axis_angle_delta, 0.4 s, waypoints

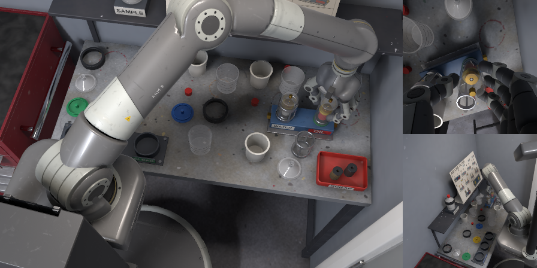R 506 -512 128, 0 -2 -100, -32 -95 2, 43, tips 0 -31 175, 30 24 177, 0 36 178, -30 25 176. Base. Camera -183 -330 1199, 43 12 -90, 24 -97 -1

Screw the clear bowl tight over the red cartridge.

position: 0.2 -0.2 -0.1; rotation: 0.00 0.00 -1.00 48.1; gripper: 2.9; thumb: 0.0 0.9 -0.2; index: 0.0 0.0 0.0; middle: 0.0 -1.4 -0.3; ring: 0.0 0.1 0.0
base: 0.0 0.0 0.0
